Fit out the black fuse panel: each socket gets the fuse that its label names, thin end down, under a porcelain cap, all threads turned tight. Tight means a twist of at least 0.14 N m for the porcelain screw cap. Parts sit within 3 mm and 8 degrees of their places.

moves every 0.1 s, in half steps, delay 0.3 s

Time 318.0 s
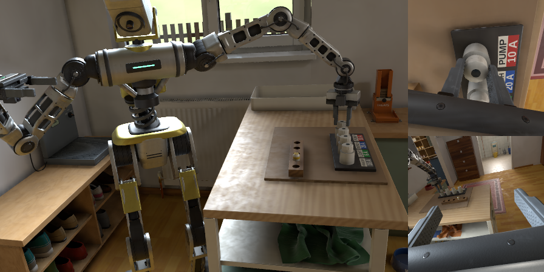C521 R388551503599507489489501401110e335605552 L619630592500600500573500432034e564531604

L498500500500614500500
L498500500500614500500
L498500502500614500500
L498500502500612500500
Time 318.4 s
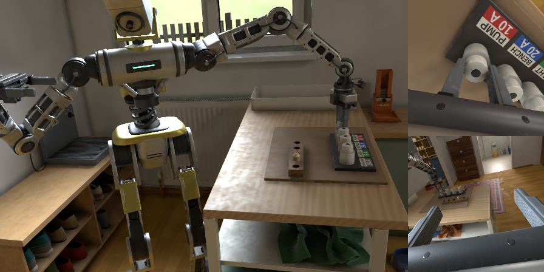C521 R388551503599507489489501401110e335605552 L619630591500600500507500400034e564532609

L498500502500612500500
L498500502500614500500
L498500502502614500500
L498500502502614500500
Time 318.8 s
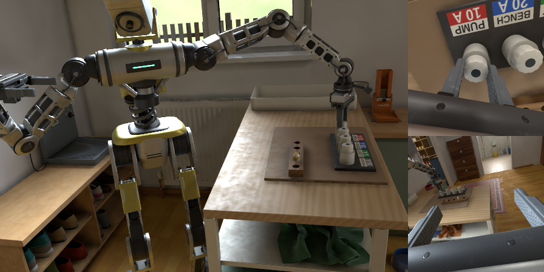C521 R388551503599507489489501401110e335605552 L619630591500600499423500436034e564535615

L500500502500614500500
L500500502500614500500
L500500502500614500500
L500500502502614500500
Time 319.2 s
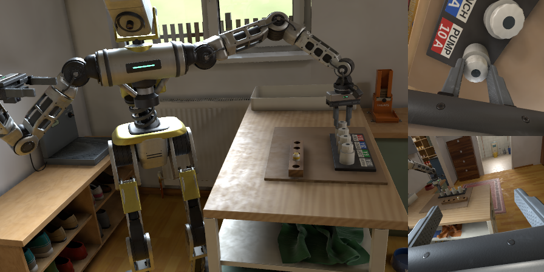C521 R388551503599507489489501401110e335605552 L619630591500600500400500506034e564537618

L500500502502610500500
L500500502500606500500
L500500502500594500500
L500500502500578500500
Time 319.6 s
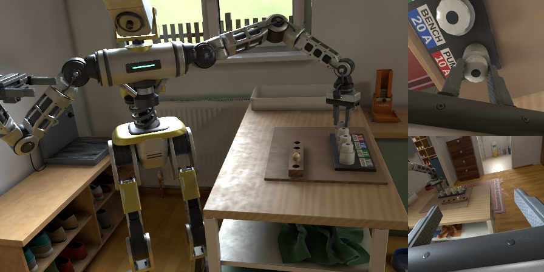C521 R388551503599507489489501401110e335605552 L619631591500600500447500585034e564540621

L500500502500552500500
L500500502500526500500
hold
hold
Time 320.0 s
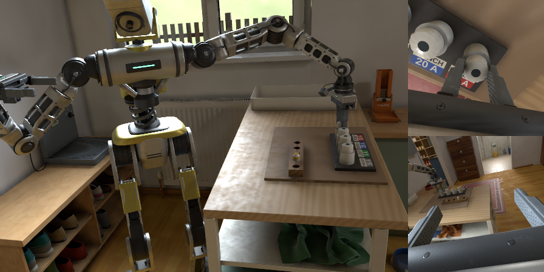C521 R388551503599507489489501401110e335605552 L619631591500600500500500600035e564541622

L498500502502500500516
hold
hold
L500500498
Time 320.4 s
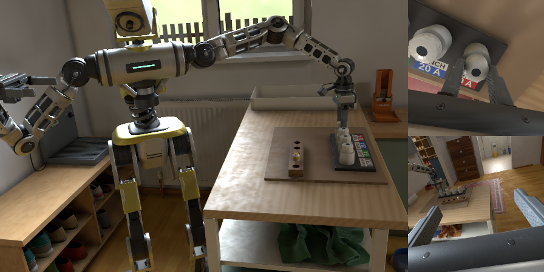C521 R388551503599507489489501401110e335605552 L619631591500600500503500600034e564541622

hold
hold
L500496500
L500478500
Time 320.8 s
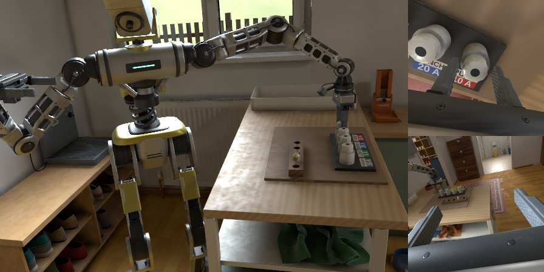C521 R388551503599507489489501401110e335605552 L619631592500600500503500600050e564541622

L500456500500500498500
L498436500497500486500
L494426500497500474500
L486426503496500462500
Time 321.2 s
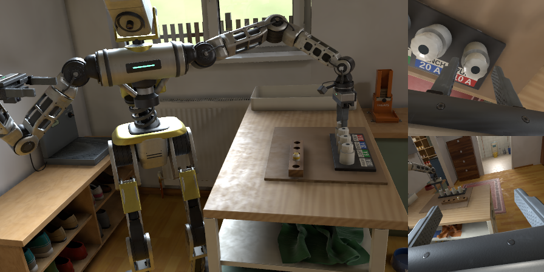C521 R388551503599507489489501401110e335605552 L619626592501600501503499600050e563538623

L478430503496500454500e436388503
L470434504496500452500
L466440504496500454500
L472456501496500466500
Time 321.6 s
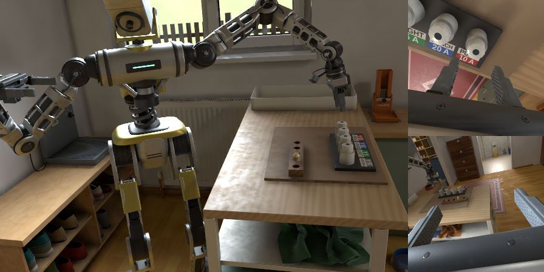C521 R388551503599507489489501401110e335606552 L617610592528596498503501600050e552516626

L478472497497500480500e461448436
L484482499499500486500e475474477
L486482501497500486500e479486515
L486480501497500486500e482498549
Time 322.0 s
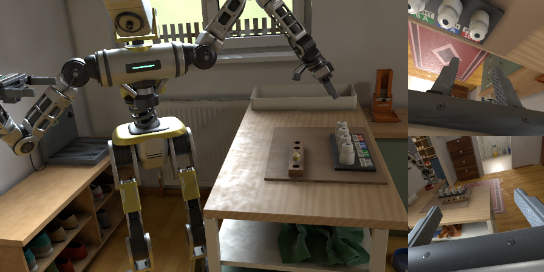C521 R388551503599507489489501401110e335605552 L611600593552586496504502600050e539498612

L486478501497500484500e484508573
L484470501497500476500e483520595
L482466501497500472500e481528597
L488476501499500482500e487522561
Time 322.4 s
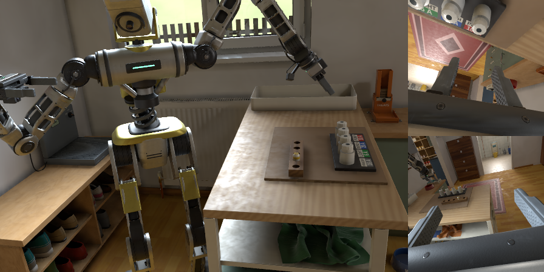C521 R388551503599507489489501401110e335606552 L607596593560580495504503600050e535497621

L496492500
hold
L500500500500500500500
hold
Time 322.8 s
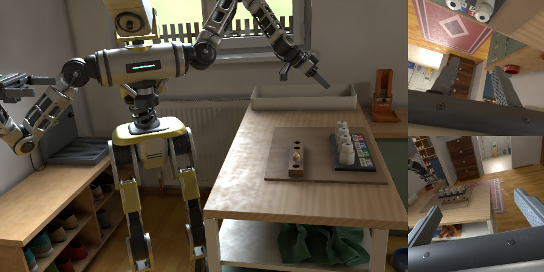C521 R388551503599507489489501401110e335606552 L604591593570571495505503600050e532501634

hold
hold
hold
hold
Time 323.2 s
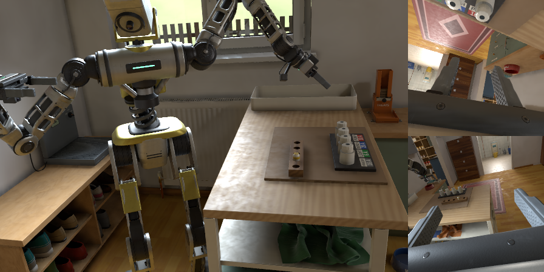C521 R388551503599507489489501401110e335606552 L604591593570571495504503600050e532501634

hold
hold
hold
hold
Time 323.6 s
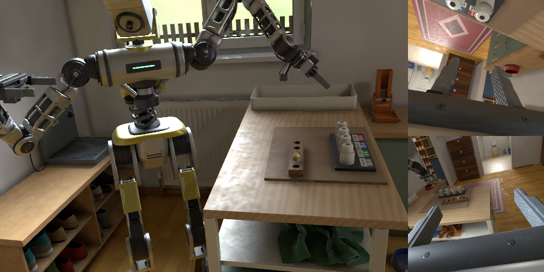C521 R388551503599507489489501401110e335606552 L604591593570571495505503600050e532501634

hold
hold
hold
hold
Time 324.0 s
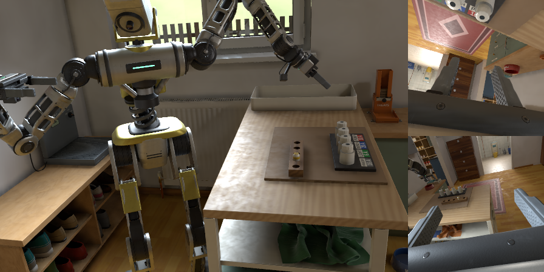C521 R388551503599507489489501401110e335606552 L604591593570571495505503600050e532501634

done
